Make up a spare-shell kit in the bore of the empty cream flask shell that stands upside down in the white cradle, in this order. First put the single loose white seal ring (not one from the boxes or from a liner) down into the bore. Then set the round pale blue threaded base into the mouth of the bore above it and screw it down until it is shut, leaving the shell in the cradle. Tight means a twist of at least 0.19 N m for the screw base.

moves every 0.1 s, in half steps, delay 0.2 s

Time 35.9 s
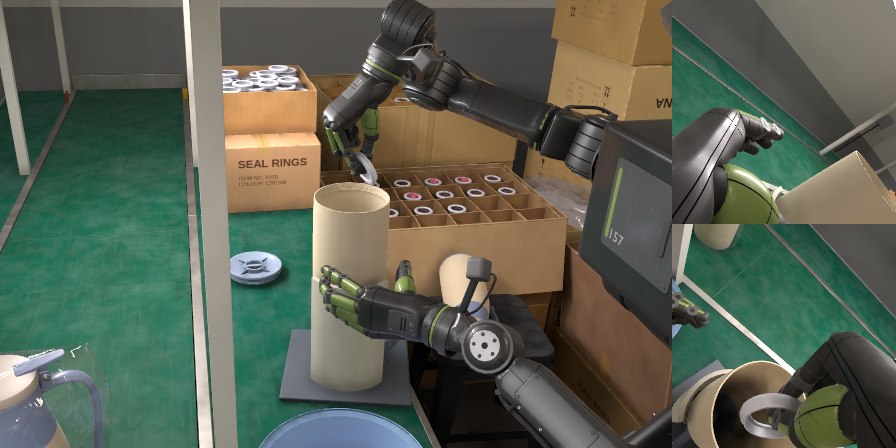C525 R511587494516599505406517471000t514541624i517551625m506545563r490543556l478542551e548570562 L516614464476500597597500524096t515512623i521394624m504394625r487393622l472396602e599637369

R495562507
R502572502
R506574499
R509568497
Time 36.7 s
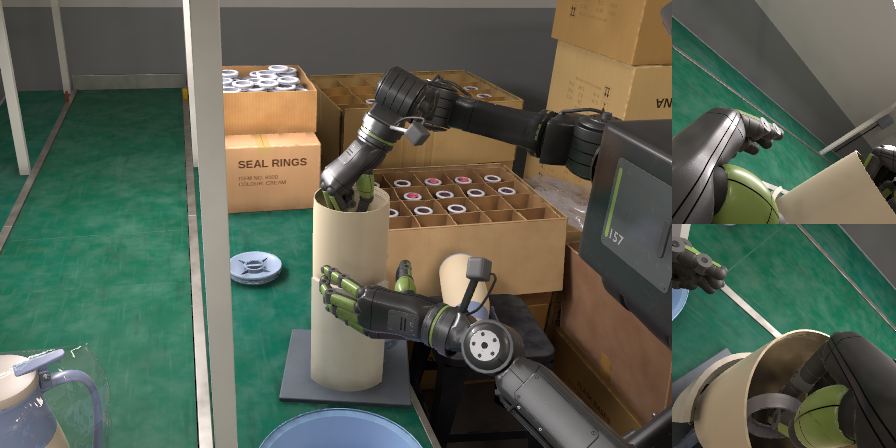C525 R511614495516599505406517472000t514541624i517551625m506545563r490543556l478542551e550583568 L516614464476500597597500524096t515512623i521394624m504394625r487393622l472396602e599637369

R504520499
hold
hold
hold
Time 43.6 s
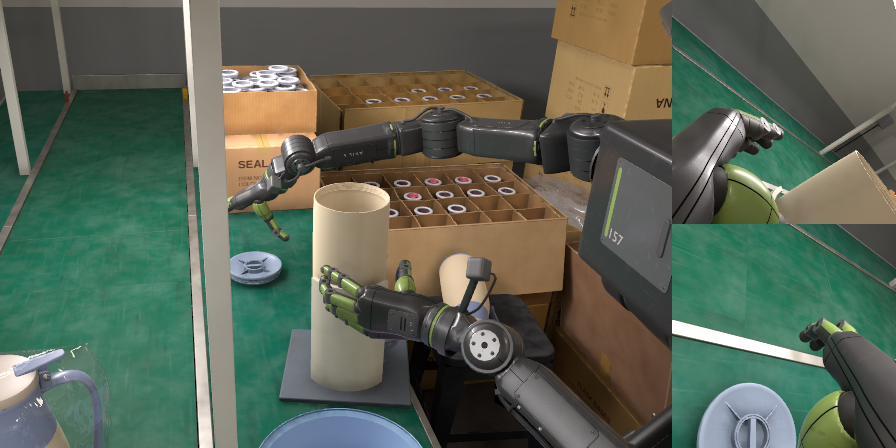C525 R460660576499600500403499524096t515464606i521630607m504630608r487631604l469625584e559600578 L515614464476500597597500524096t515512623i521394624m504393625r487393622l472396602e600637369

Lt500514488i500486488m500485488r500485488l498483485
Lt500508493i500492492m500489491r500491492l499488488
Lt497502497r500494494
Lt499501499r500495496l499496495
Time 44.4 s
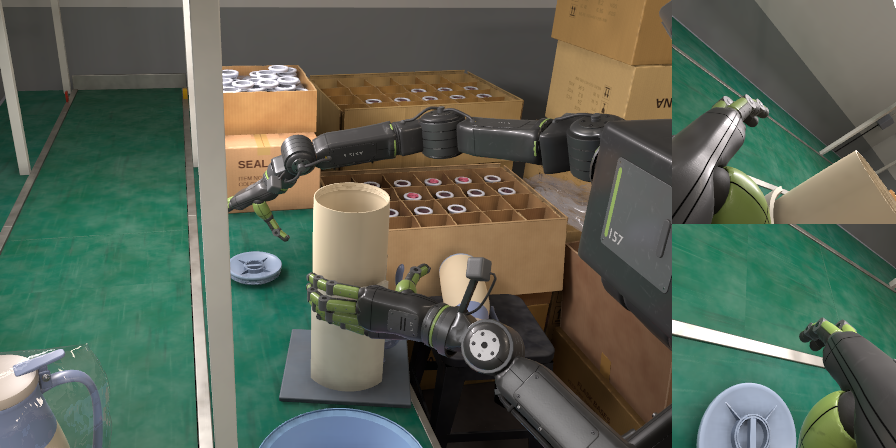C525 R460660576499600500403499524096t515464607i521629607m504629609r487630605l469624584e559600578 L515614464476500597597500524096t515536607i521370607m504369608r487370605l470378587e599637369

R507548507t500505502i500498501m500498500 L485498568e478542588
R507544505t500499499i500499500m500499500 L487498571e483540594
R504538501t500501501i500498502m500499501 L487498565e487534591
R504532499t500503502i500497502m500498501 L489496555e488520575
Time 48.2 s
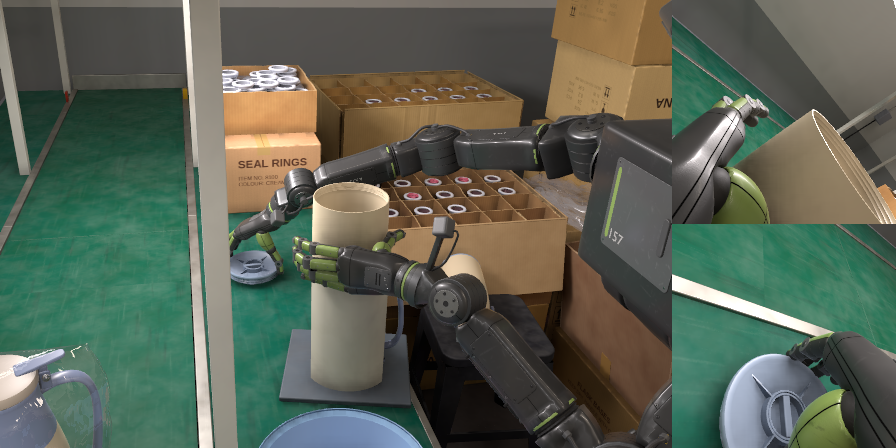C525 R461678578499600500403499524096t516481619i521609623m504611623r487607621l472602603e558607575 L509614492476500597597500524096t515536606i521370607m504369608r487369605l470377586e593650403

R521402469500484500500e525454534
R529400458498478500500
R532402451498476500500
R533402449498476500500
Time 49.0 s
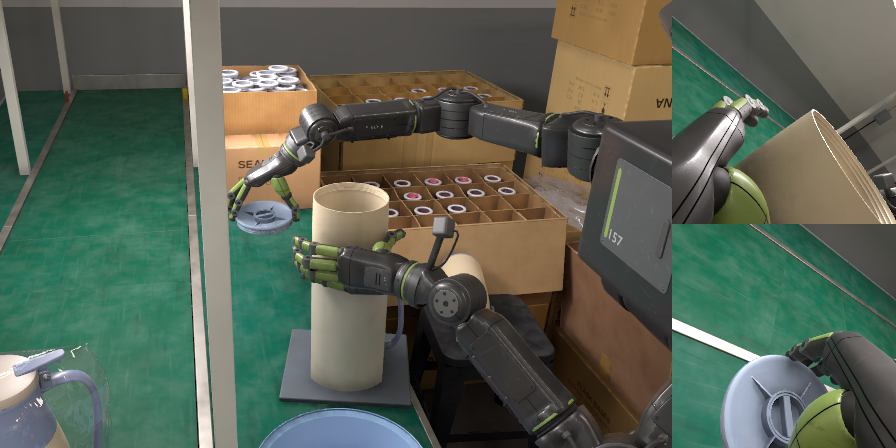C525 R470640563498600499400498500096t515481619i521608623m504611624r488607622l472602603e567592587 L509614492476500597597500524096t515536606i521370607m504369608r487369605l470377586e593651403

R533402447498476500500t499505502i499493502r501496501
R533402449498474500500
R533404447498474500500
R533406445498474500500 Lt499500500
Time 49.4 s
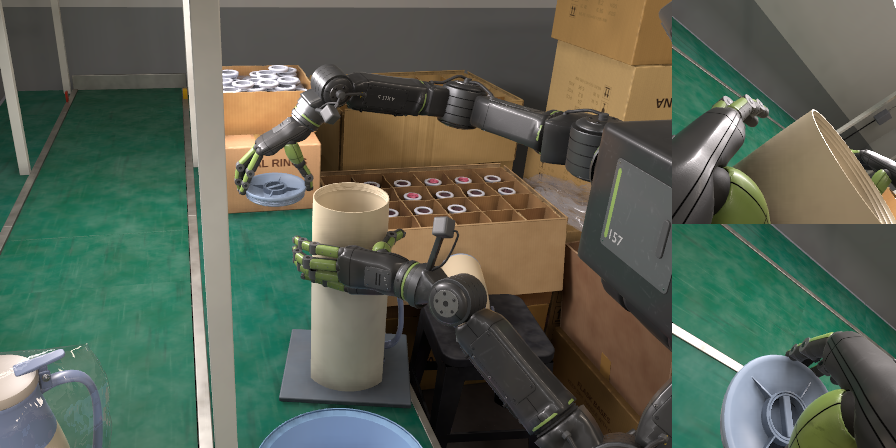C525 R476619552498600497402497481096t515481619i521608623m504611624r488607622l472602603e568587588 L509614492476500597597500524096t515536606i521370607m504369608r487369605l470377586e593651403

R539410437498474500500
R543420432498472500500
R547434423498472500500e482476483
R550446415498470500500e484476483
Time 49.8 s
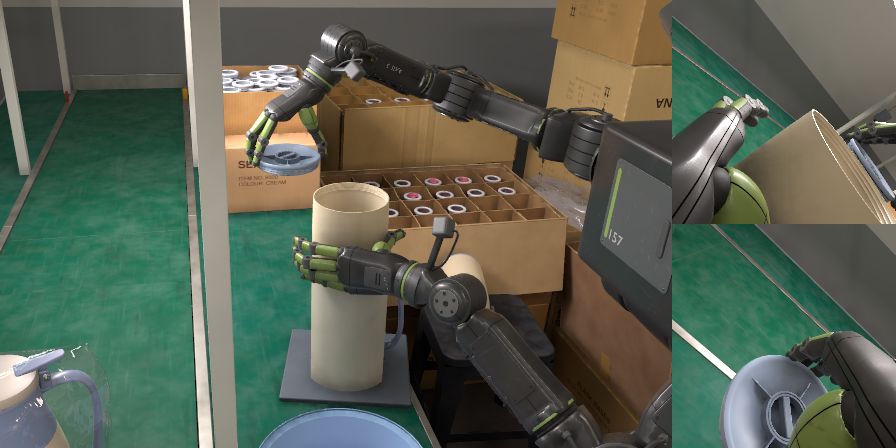C525 R483599540499600495407497462096t515480619i521608623m504610624r488606622l472602603e565582585 L509614492476500597597500524096t515536606i521370607m504369608r487369605l470377586e593651403

R555462410498470500500
R557480408498472500500
R557494408498474500500 Lt501500500
R555506410498474500500
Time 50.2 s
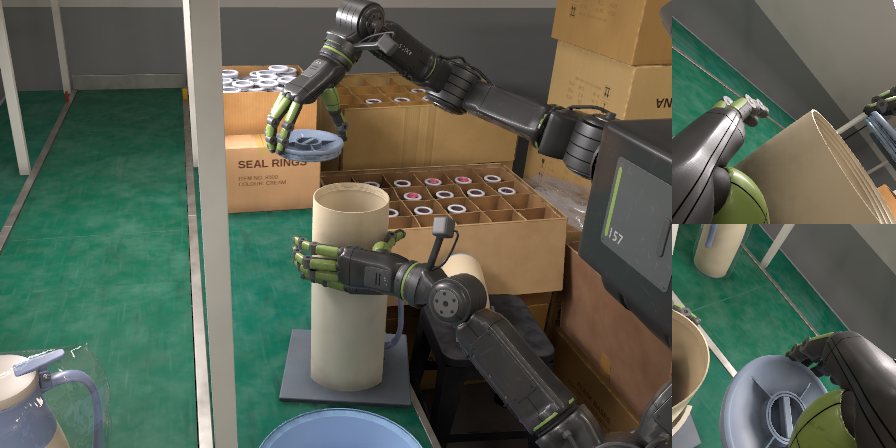C525 R494587522500600494418496443096t515480619i521608623m504610624r488606622l472602603e562577582 L509614492476500597597500524096t515536606i521370607m504369608r487369605l470377586e593650403

R550510419498478500500t500506501i499495502m500497500r500496501
R541510432498482500500
R533508449500488500500
R522504465500492500500
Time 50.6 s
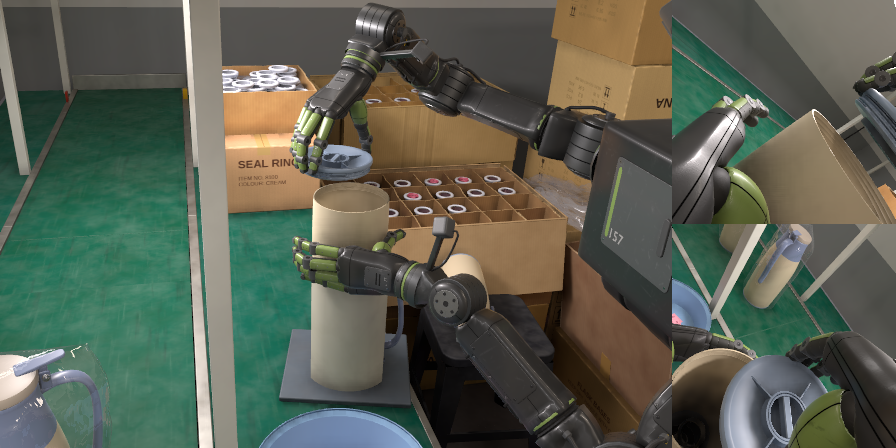C525 R505588503501600493430495428096t515481619i521608623m504611624r488606622l472602603e558577577 L509614492476500597597500524096t515537606i521370607m504369608r487369605l470377586e593650403

R513500482
R505498495498498500500t497505502i499493502
hold
hold
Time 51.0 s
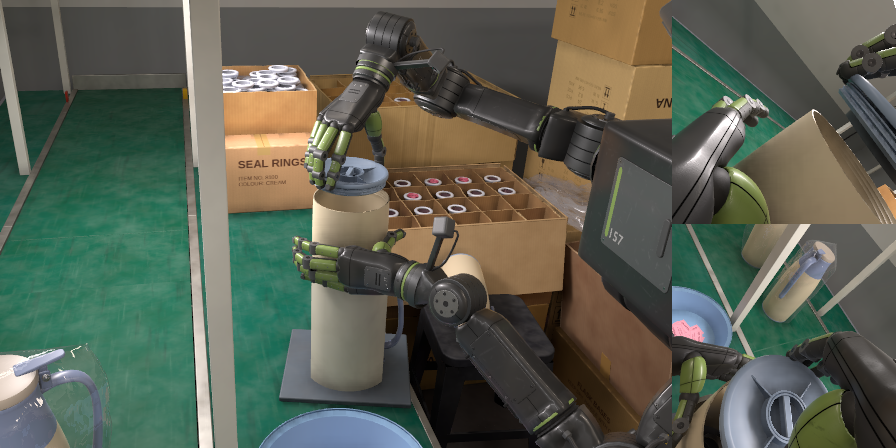C525 R510590495501600493435495424096t516481619i521609623m504611623r487606622l472602603e556577575 L509614492476500597597500524096t515537606i521370607m504369608r487369605l470377586e593650403

R504502499503500505500 Lt500496504i500506505m500506505r500505505l501503504
R506506499507500507500 Lt500495505
R508512501509500509500 Lt500497504i500506505m500506505r500506505
R508514501508500511500 Lt500497502i500501500m500500499r500505503l501502502
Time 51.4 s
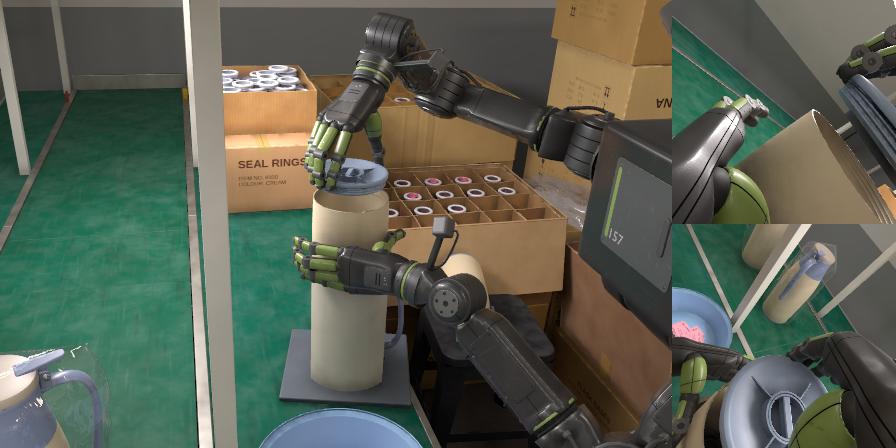C525 R510590495500600493436495424096t515480619i520608623m504611623r487606622l472602603e556578575 L509614492476500597597500524096t515536607i521371608m504370609r487370605l470378587e593650403

R506514501509500509500 Li500500499m500499498
R506512499507500507500 Lt500495503i500502501m500502500r500505504l501503503
R505512497 Lt500495503i500503502
R505510495 Lm500502502l500501501
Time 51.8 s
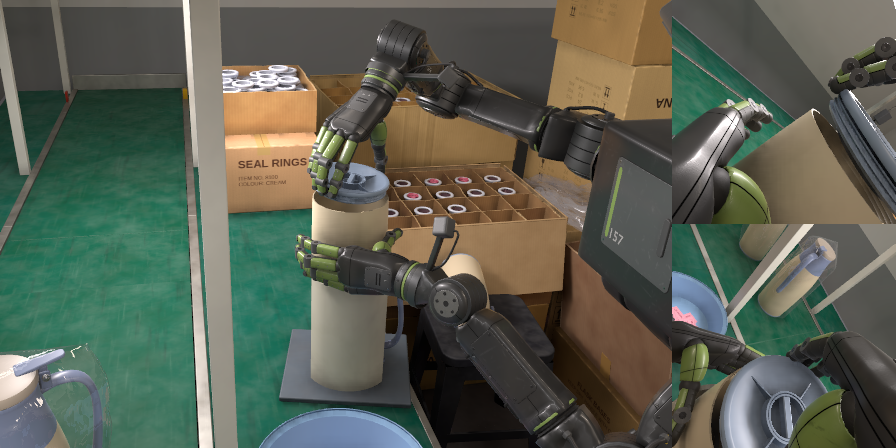C525 R510593495493600499436495423096t515480619i520608623m504611623r487606622l472602603e557578576 L509614492476500597597500524096t515533610i521376611m504374612r487377611l472382592e593650403

R507506495
R509504493e503498505
R507502495496500497500e504496503 Lt500497502
R502502498493500493500 Lm500501500
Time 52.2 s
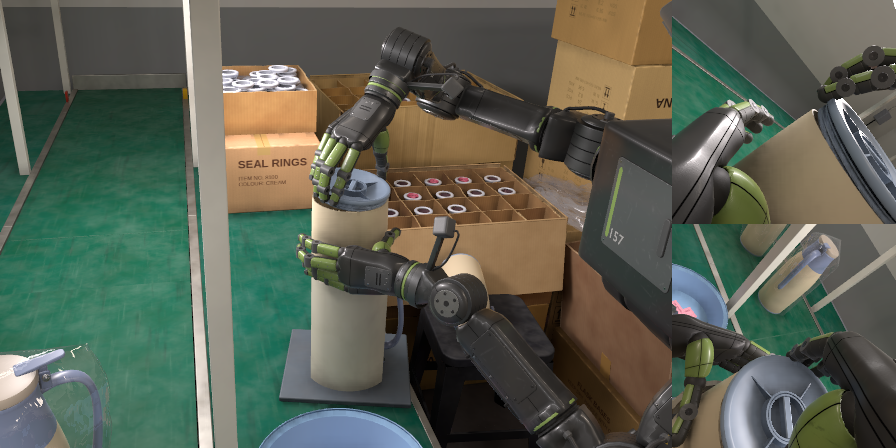C525 R511596495492600500436495423096t515480619i520608623m504611623r487606622l472602603e557579576 L509614492476500597597500524096t516530612i521379613m504377614r487381614l472384593e593650403

R500502500492500489500t500506501i501495502
R500500502490500488500
R498500502491500491500
R498500502 Lt500498501
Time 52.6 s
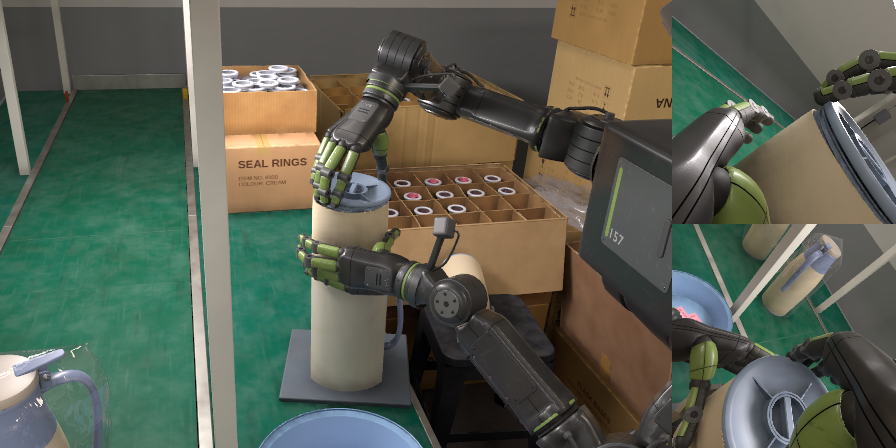C525 R511597495497600496436495424096t514481619i520608623m504611623r487606622l472602603e557579577 L509614492476500597597500524096t515529612i521379613m504377614r487381614l472384593e593650403

R500498500498500498500
hold
Rt500509503i499491503m500492502r501498500l500499501
hold
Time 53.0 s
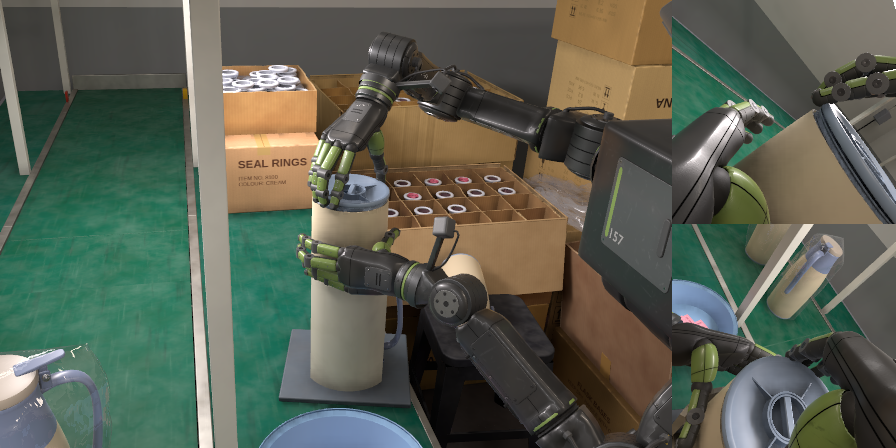C525 R511597495501600492436495424096t515481619i521608623m504611623r487607622l472602603e558580578 L509614492476500597597500524096t515529612i521379613m504378614r487381614l472384593e593650403

Rt500511503i499490503r501497501 L502498500
R502502498t499520504i499485504m500490502r501495501 L506498501
R502504498t498521504i499483504m500489502 L510498502
R502506498i499483505m500488502r501496501 L510498502e508508511
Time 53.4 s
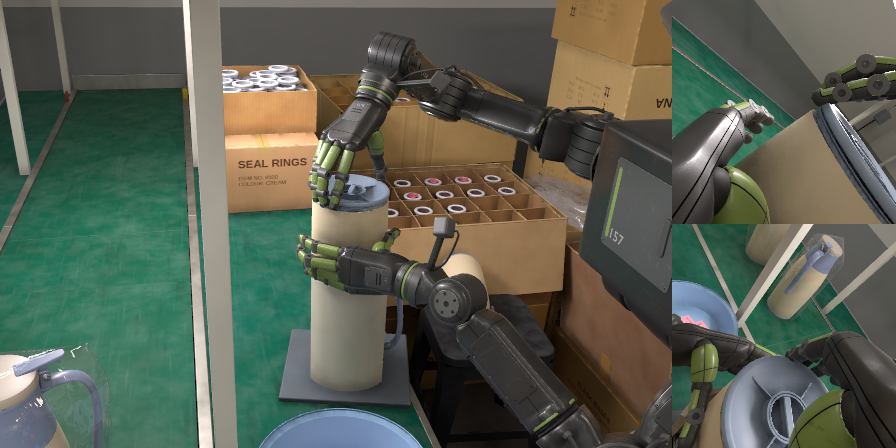C525 R511597495501600492435495424096t516482620i521608623m504611624r487607621l472601604e558580578 L509614492476500597597500524096t515529612i521379613m504378614r487381614l472384593e593650403

R502508498t497520504r501494502 L506498501t500499501e508508511
L504498501t500498502i500501501
R500506500500502500500 Lt500503499i500502502m500503503r500505503l500505504
R500506500500518500500t495520504m500489502r501495501 Lt499496503i500509507m500510508r500513507l500512509
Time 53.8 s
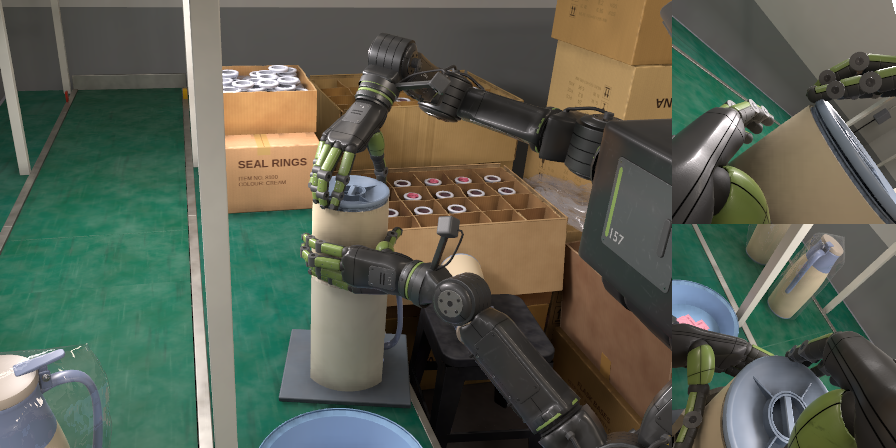C525 R511598495501600492435495424096t517483620i521608623m504610624r487607621l472601604e558580578 L511614492476500597597500524096t516527613i521379613m504378614r487381614l472384593e594652405

R500506500502540502500 Lt500491505i500510507m500510508
R500506500502558502500 Lt500490506i500511507m500511507r500510504
R500506500500572500500 Lt500492505i500511506m500511505r500503502l500504502
R498506500500580500500 Lt500499502i500504503m500505503r500498499
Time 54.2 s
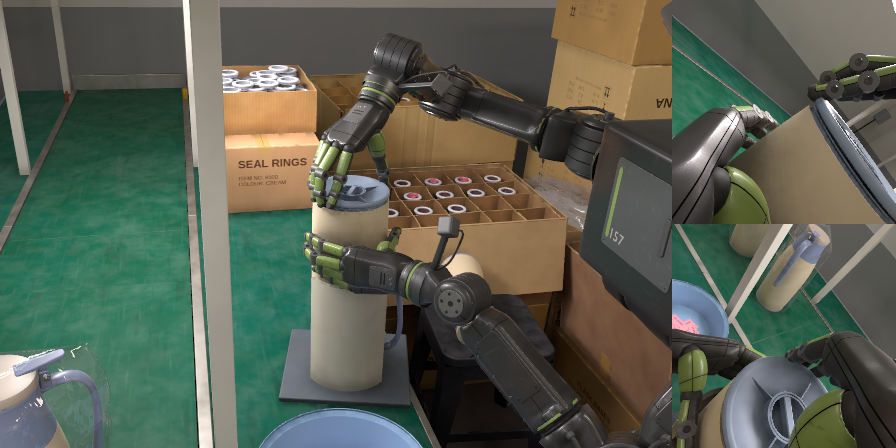C525 R511598495500600492425495434096t516482620i521607624m504610624r487606622l472601604e558579578 L511614492476500597597500524096t515524616i521386619m504385620r488391620l472394601e594652405

R498506502502582502500 Lt500506496i500505503m500501501
R498506502502582502500 Lt500493501i500504501r500501500
R498506502502584502500e467466442 Lt500482504i500508502m500504500r500501500
R500504502502584502500e475444439 Lt501474507i500512503m500507501r500502501
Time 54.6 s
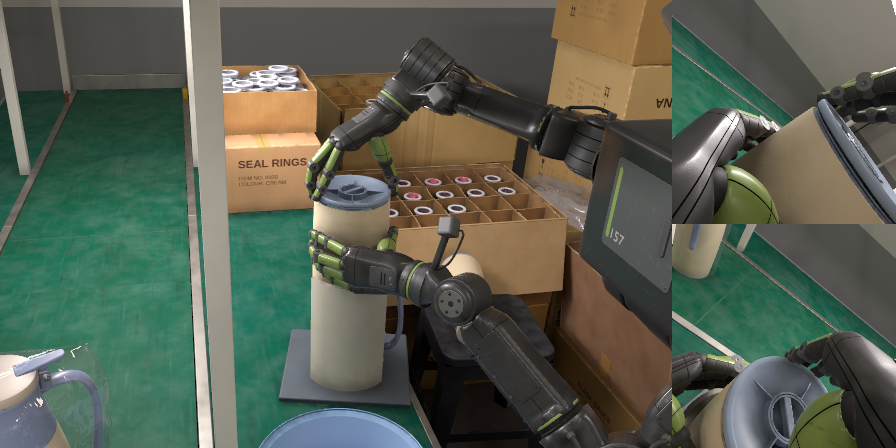C525 R510598495496600493402495483096t515482620i521607624m504610624r487607622l472601604e554575572 L511614492476500597597500524096t515523619i521392623m504392625r488391620l472398603e594652405

R501504504502584502500e488424439 Lt501477506i499513503m500506500
R501504504502582502500e496416435 Li499514503r500507502
R503504507504582503500e502416427 Lm500507501r500502501
R505502507504584503500e507420422 Lt500480504i499515504m500508501r500506502
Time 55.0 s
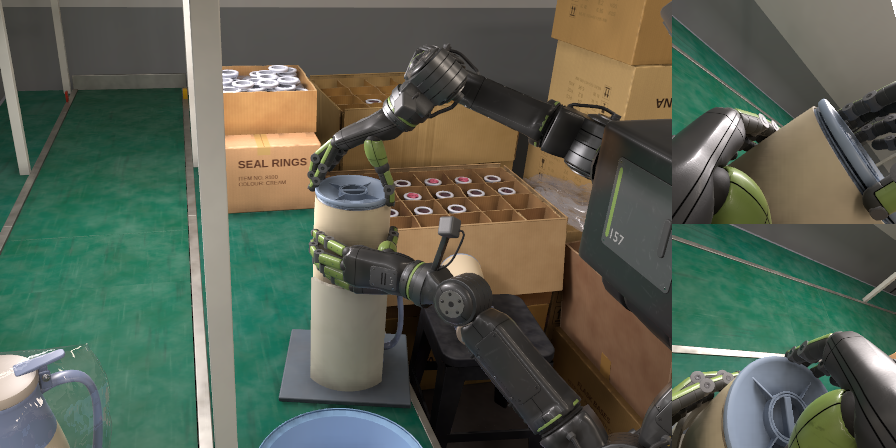C525 R509598495493600496410496543096t515483620i522608623m504610624r487607621l472601604e549564560 L511614492477500597597500523096t515519620i521394624m504393624r488392621l472398603e594652405

R505502505504584503500e511428419
R505502505504584501500t494519503r502494502e516434415
R507500505502582500500e520442414
R507500505504576503500e517458422 Lt500481504r500504501
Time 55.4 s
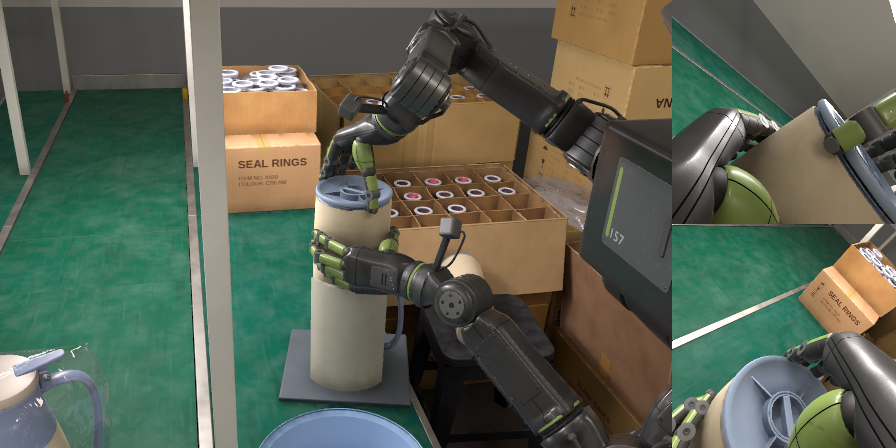C525 R508598496492600500451496587096t517483620i522608623m505610624r487607621l472601604e550547544 L512614492477500597597500523096t515518620i521394624m504393624r488393621l472398603e594652404

R508500503504568503500e504484438
R508500501502554500500e495502459
R508500501502540500500e492508472
R508500501502522498500t492519503r501493501
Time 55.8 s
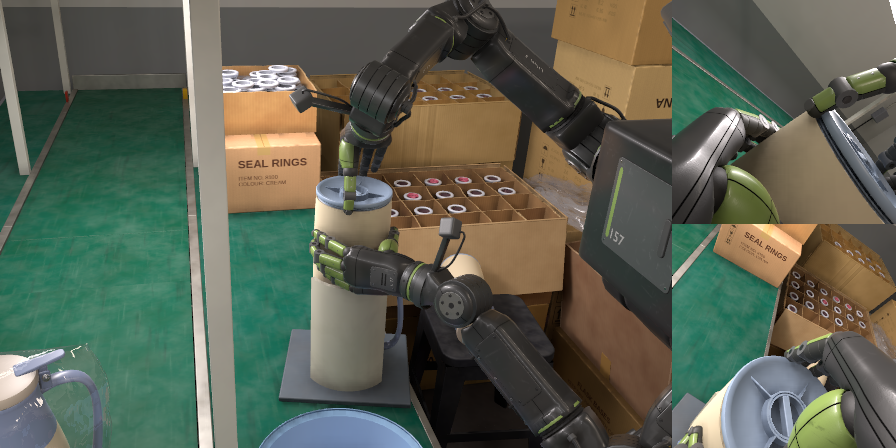C525 R508599497494600504504496600096t517483620i522608624m505610624r488607622l472601604e553538530 L512614492477500597597501523096t515519620i521394624m504393624r488394621l472398603e594652404

hold
hold
R509500497502498498500t496514503i499488504m500492501r501495501
R509500497502494498500t498505501i499496501m500497500r500499501 Lt499482503i500515503
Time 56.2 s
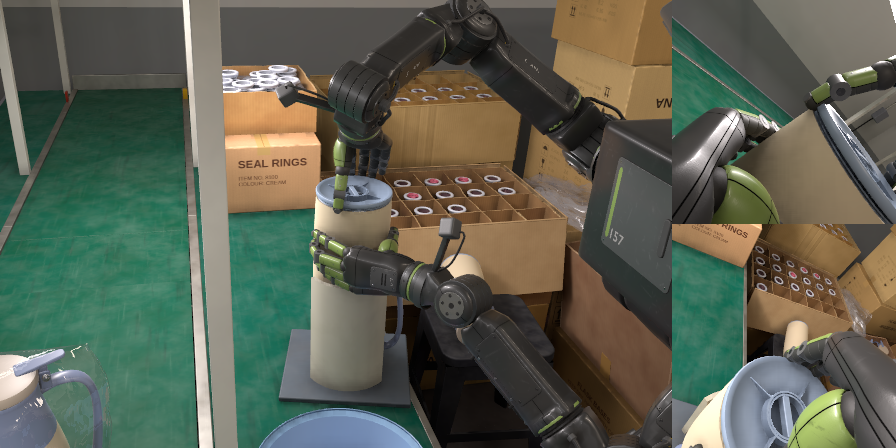C525 R508599497495600506523496597096t517483620i522607624m505610624r488607622l472601604e552540527 L511614492477500597597500523096t515519620i521394624m504393624r488394621l472398603e595652404

Rt500499499i500501499m500501499r500501500l500501500
R506500499t498497498i500503498m500503498r500504498l500502499
R506498499500494498500t499495497i499506497m500505497r500505497l500504497
R504498499497486495500t497489493i498518488m499513490r500513491l499518486 Lt498484503i499517504m500509502
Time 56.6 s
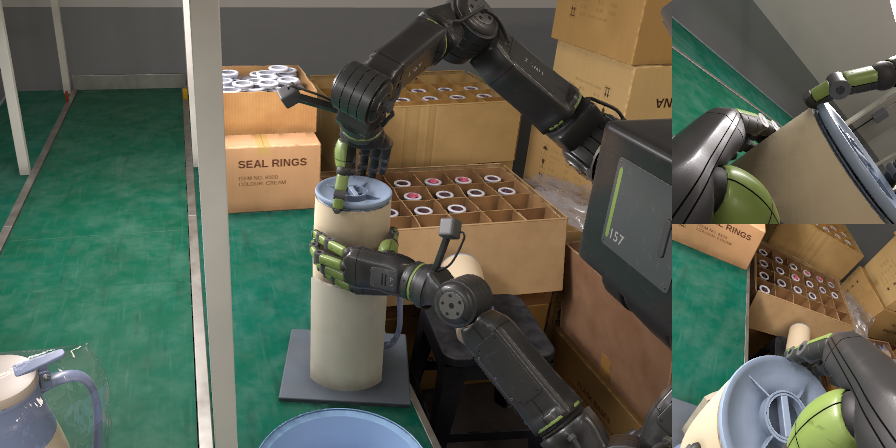C525 R509599497495600506520495598096t520481619i523608623m506611624r488607622l472601604e552539527 L511614492477500597597500523096t515518621i521393623m504393624r487393621l472398603e595652404

R502496498493476493500t498488490i497520484
R502496500491470491500t494492494i499515488m499508494r500510493l499514488 Lt496486502i500519504r501503501
R502496500495462493500t497500499i500502497m499502498r499506496 Lr501505501
R500498498498452498500i500496503 Lm501510501r501503501
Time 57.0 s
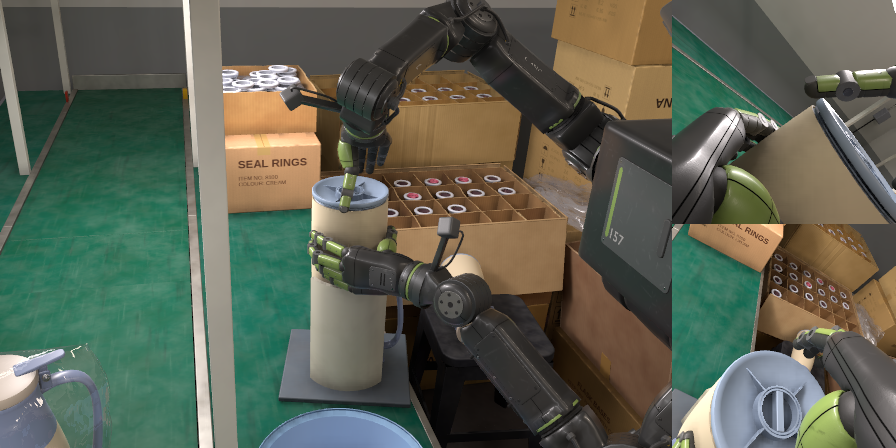C525 R509599497498600502507498600096t518468611i521625612m505623615r488620613l472614595e553539529 L511614492476500597597500524096t516517621i521393623m504392624r487393621l472398603e594652405

R501498496500438498500l499504496
R503498496500426498500t500501501e519488546 Lt496486502r501505501
R503498496500420500500 Lr500503501
R505498497500416500500 Lr500505501
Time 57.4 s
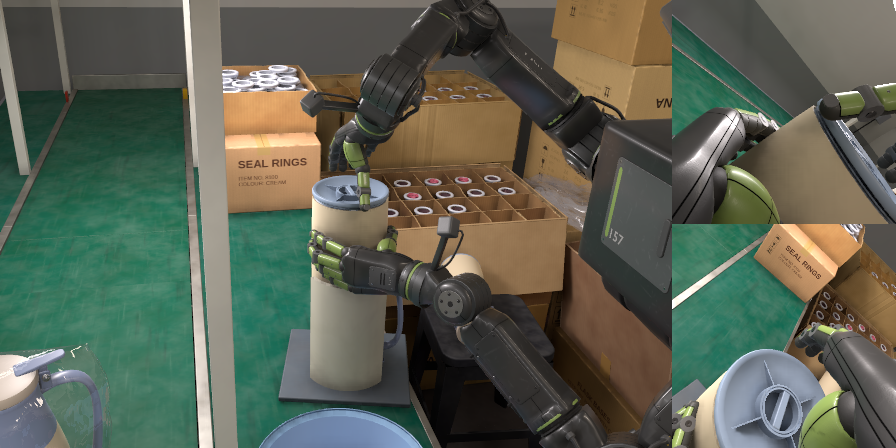C525 R509598496501600500467500594096t515469612i521623613m504624614r487624610l471618592e554538536 L511614492476500597597500524096t516518620i521393623m504392624r488393621l472398603e594652405

R505498497500414498500
R505500497500414498500l500501499
R505500495500414498500e520526576 Lt495486503
R505500495502414498500
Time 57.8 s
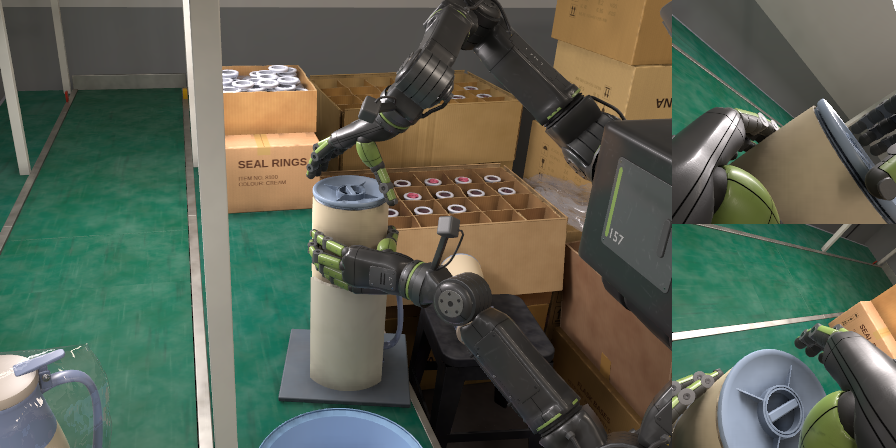C525 R509598496500600500417500556096t515470613i521623613m504624614r487624610l471619591e558538550 L511614492476500597597500524096t516518620i521394623m504393624r488393621l472398603e594652405

R507498495500414498500
R507498497500414498500
R506500499500420498500e517544557
R506500499500430500500
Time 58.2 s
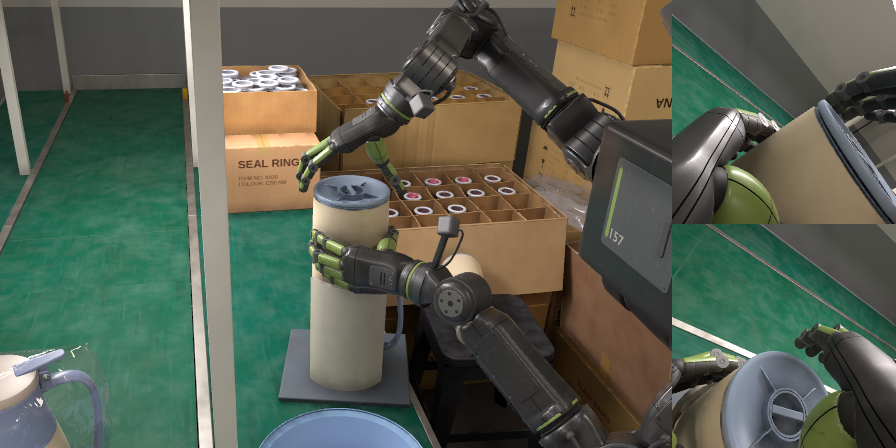C525 R510598495500600500400500494096t515470613i521623613m504624614r487624610l471620590e562546566 L511614492476500597597500524096t515519620i521394624m504393624r488394621l472398603e594652405

R505498497500446500500
R504498499500462500500
R502498498500478500500
hold
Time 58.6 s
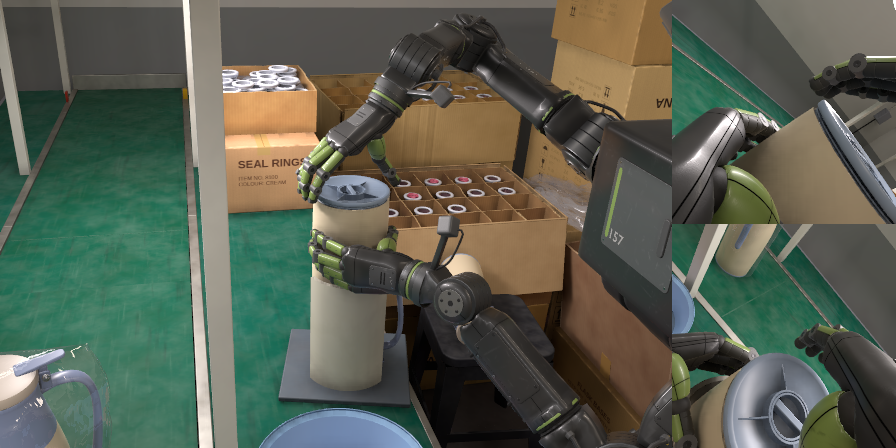C525 R510598495500600500414500449096t515470613i521623613m504624614r487624610l471620590e565554575 L511614492476500597597500524096t515519620i521394624m504393624r488394621l472398603e594652405

hold
hold
R498496502t500507505i500489508m500488508r500488508l501489510
R493496505t500512507
Ri500488508m500488508r500488508l501489509
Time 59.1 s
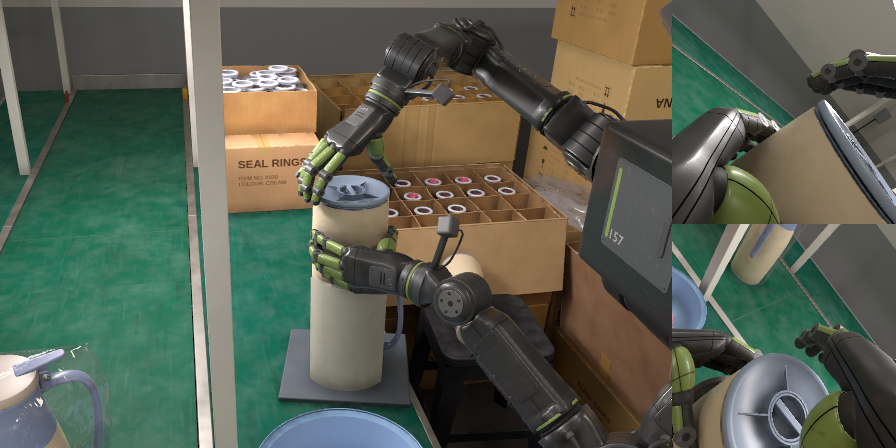C525 R510598495500600500417500444096t515470613i521623613m504624614r487624610l471620590e565556576 L511614492476500597597499524096t515519620i521394624m504393624r488394621l472398603e594652405

Ri500488506m500488505r500489505l500491506
R500498498t500499500i500499500m500502499r500497502l500498502
R500498498500504500500t500499499i500499500m500503498
R500498500500520500500t500502500i500498500m500502499r500501500l500501499
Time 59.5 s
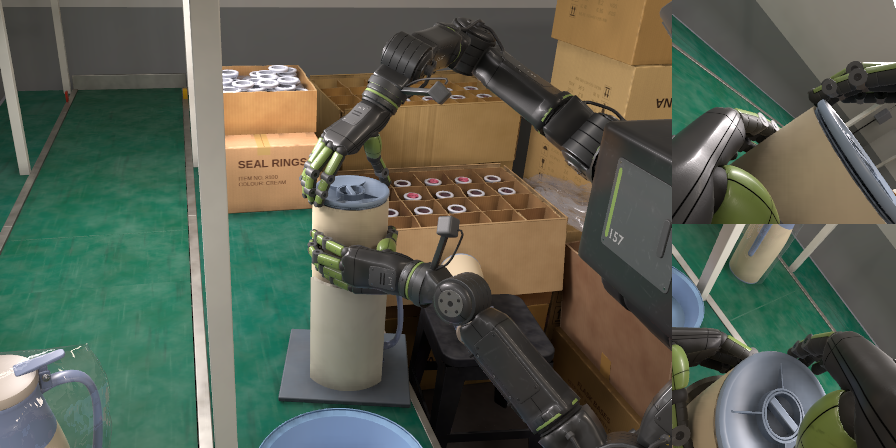C525 R509598496500600500417500444096t515478618i521611622m504610623r487610620l472607601e565556577 L511614492476500597597499524096t515519620i521394624m504393624r488394621l472398603e594652405

R500496500500538500500t500509502i500492503m500495502r500495501l500497502e499474484
R500496498500558502500t500510503
R498498498500572502500t501509503i500493503m500496502 Lt497486503i499518504m500509502r501504501
R498498498500578502500t501509503i499491503m500497501
